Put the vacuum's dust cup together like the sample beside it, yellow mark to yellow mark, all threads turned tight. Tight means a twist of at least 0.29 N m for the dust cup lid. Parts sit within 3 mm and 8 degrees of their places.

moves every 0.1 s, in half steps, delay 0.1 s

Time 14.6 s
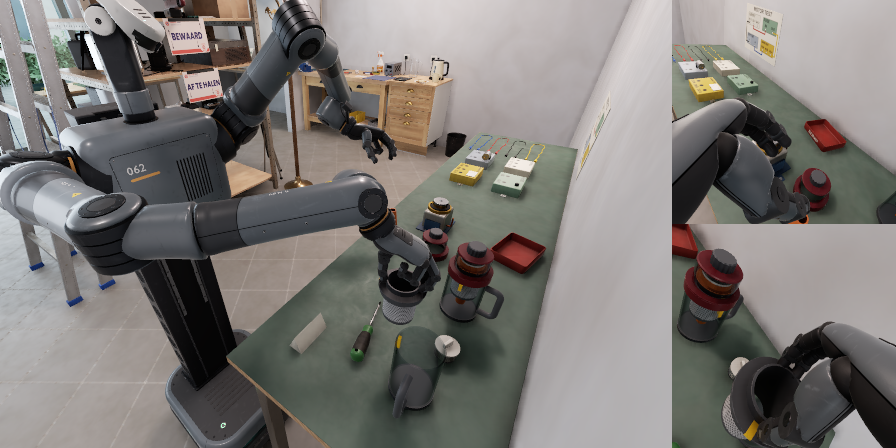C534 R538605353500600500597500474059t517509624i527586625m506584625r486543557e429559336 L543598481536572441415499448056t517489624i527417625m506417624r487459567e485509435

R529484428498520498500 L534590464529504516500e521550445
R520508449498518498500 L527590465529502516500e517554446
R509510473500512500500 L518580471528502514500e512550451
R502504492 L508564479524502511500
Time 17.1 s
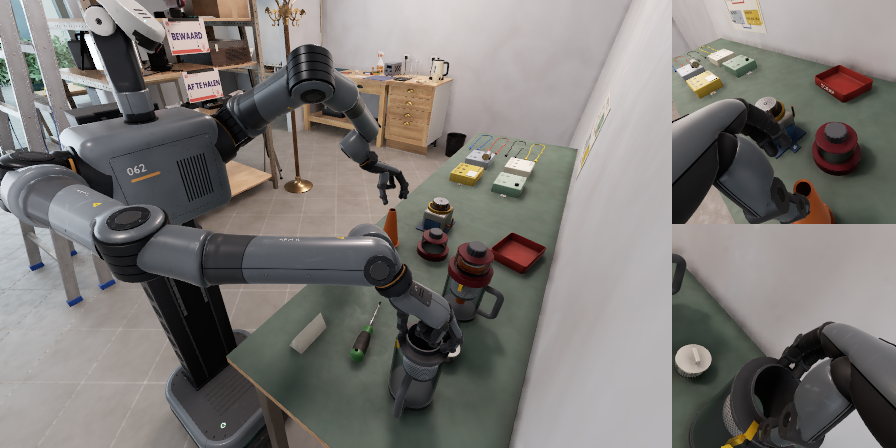C534 R543624338506600495592492461059t517509624i527586625m506584625r486543557e430567337 L550625472519592465413500451056t517489624i527417625m506417624r487459567e490524422

R496504499
R498502502
R495502503
R495500505
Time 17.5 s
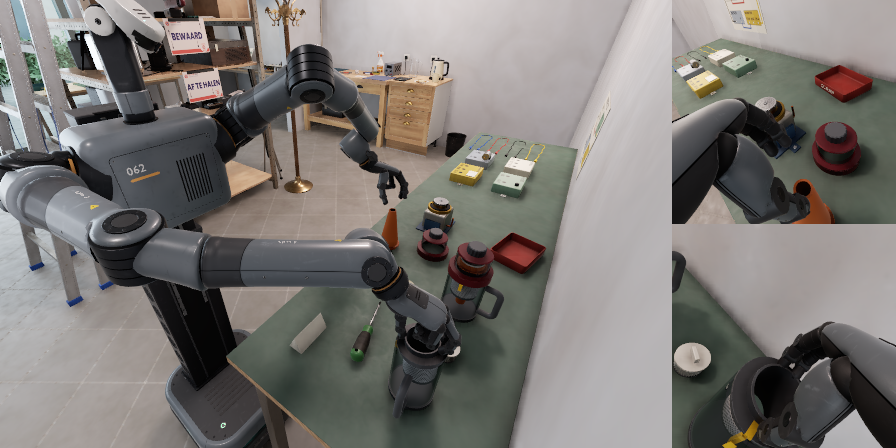C534 R543625338507600495592491461059t517509624i527586625m506584625r486543557e429568337 L550625472520592465413500451056t517489624i527417625m506417624r487459567e490524422

R495500503502500502500
R498500500503500505500
R500502500503500505500
R502504500503500505500
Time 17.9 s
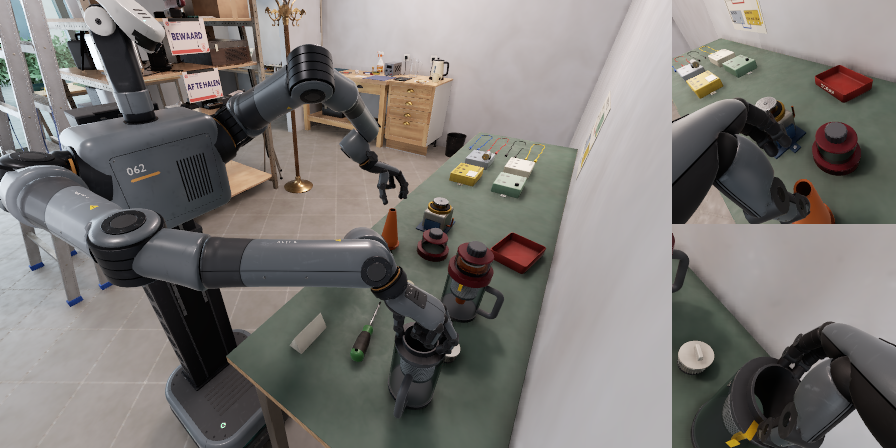C534 R542625338505600496592494461059t517509624i527586625m506584625r486543557e430568337 L550625472520592465413500451056t517489624i527417625m506417624r487459567e490524422

R505506497503500507500
R505508495503500507500
R504506499503500505500
R502506498
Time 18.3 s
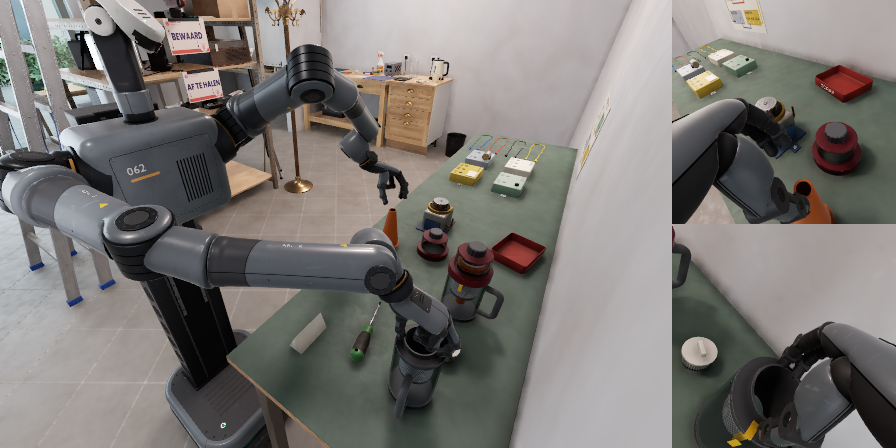C534 R543627338500600499592499461059t517509624i527586625m506584625r486543557e432569342 L550625472520592465413500451056t517489624i527417625m506417624r487459567e490524422

R500506498502500500500
hold
hold
hold
